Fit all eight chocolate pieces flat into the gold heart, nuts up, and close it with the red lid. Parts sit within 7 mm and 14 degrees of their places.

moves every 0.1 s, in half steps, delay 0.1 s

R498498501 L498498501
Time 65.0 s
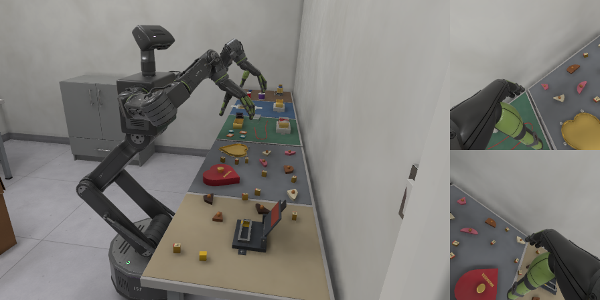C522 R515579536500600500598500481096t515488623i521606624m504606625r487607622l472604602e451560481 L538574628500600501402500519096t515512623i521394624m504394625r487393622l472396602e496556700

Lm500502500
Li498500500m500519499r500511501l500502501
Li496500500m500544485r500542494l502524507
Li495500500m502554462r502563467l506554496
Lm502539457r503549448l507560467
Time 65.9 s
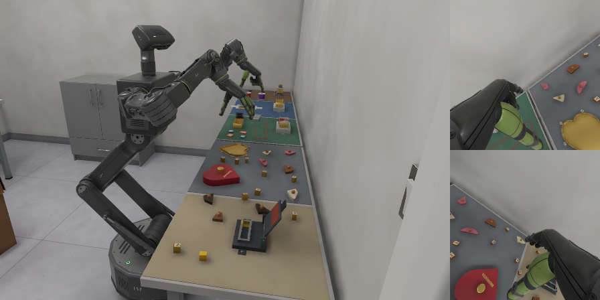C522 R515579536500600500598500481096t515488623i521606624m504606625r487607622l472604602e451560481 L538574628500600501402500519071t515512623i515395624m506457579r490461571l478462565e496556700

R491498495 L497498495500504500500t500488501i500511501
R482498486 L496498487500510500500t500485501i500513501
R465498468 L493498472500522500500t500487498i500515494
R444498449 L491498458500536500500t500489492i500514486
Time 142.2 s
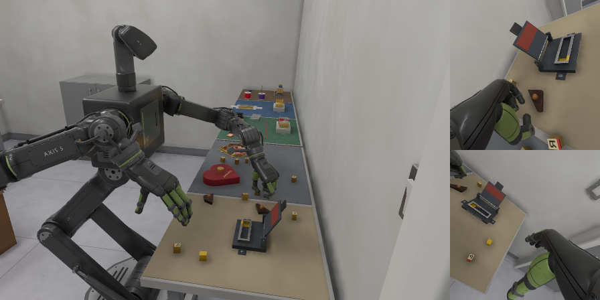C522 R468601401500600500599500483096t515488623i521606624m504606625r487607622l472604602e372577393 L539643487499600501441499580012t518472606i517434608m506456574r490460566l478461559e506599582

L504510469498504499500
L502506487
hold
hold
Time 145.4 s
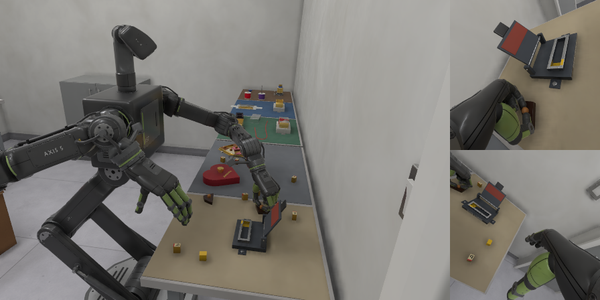C522 R468601401500600500599500484096t515488623i521606624m504606625r487607622l472604602e372577393 L539650480500600500443500582004t518469606i518443608m506456574r490460566l478461559e506602574

Lm500500497r500500497l501499497
L501496503t500495498i501506497m500500497r500500497
L501490503m500500497r500500497l500500498
L497478505500502500500m500500497r500500497l500500498
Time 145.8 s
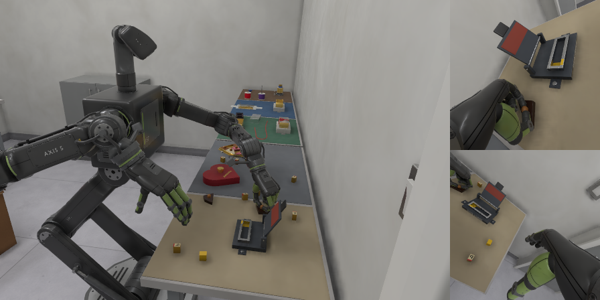C522 R468601401500600500599500484096t515488623i521606624m504606625r487607622l472604602e372577393 L539650480500600500443500582002t518466605i519442608m506456570r490460562l479460556e506602574

L492462516500506500500m500500497r500500497l500500498
L488448534500510500500
L481446562498516499500m500500497r500499497l500499498
L473454587500524500500
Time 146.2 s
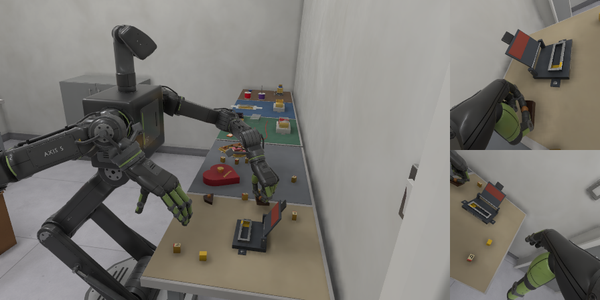C522 R468601401500600500599500483096t515488623i521606624m504606625r487607622l472604602e372577393 L537641485500600500448500585002t518466605i519442608m506456566r490460559l479460553e507599578

L467470608500532500500
L464484623500538500500i501507497m500499498r499499499l500499499
L465496630500540500500e452484617
L468500629500540500500
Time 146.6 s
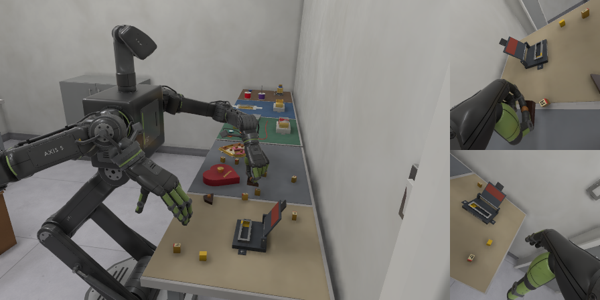C522 R468601401500600500599500484096t515488623i521606624m504606625r487607622l472604602e372577393 L530636509501600500470500595002t518466606i519442608m506456563r490458557l478459551e502596600

L472500629499540502500t500496498r500498499
L477500629501540503500
L480500628502540501500
L484500628502540501500
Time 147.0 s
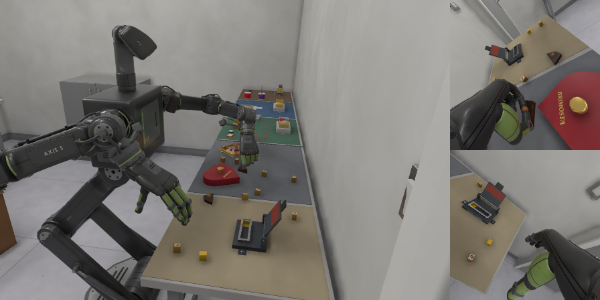C522 R467601401500600500599500483096t515488623i521606624m504606625r487607622l472604602e372577393 L524636536501600500500500600002t518466606i519442608m506455563r490457556l478458551e489592622

L487500627500540500500
L489502626499540502500e454478540
L495502624501540503500
L500500623502540501500
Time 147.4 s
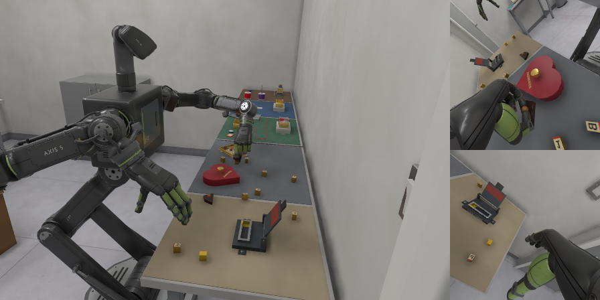C522 R467601401500600500599500483096t515488623i521606624m504606625r487607622l472604602e372577393 L521636564500600499529500596002t518466606i519442608m506455563r490457556l478458551e476588633

L502502623502540501500
L505502623502540501500
L507504617502538501500
L509510609502536501500
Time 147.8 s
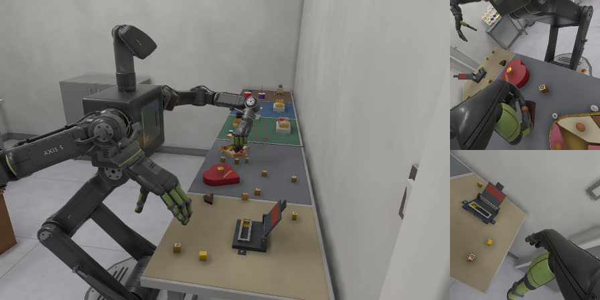C522 R467601401500600500599500484096t515488623i521606624m504606625r487607622l472604602e372577394 L521636590500600499556500583002t518466606i519442608m506455563r490457556l478458551e471586637

L511520592502530501500
L510528570502524501500
L506526543502516501500
L503518521
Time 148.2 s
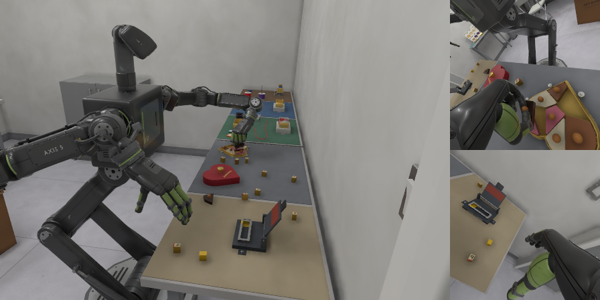C522 R467601401500600500599500483096t515488623i521606624m504606625r487607622l472604602e372577394 L523640608500600499571501570002t518466606i519442608m506455563r490457556l478458551e472587636

L502508510503502499500
L501502503
Le502492501
hold
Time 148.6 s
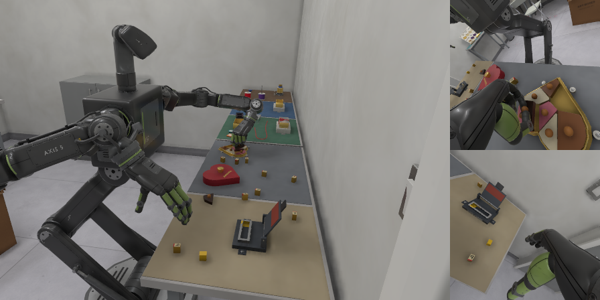C522 R467601401500600500599500483096t515488623i521606624m504606625r487607622l472604602e372577394 L523642609500600500573500569002t518466606i519442608m506455563r490457556l478458551e473587636

hold
L501506498
L501512498500498500500
L501514498
